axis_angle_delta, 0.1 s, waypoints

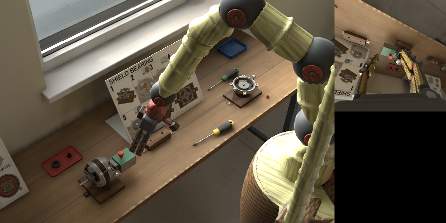R 562 162 237, 30 9 -95, -29 96 -1, 70. Base. Camera -191 965 1493, 44 -55 -71, -78 -62 0

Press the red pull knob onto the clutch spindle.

done
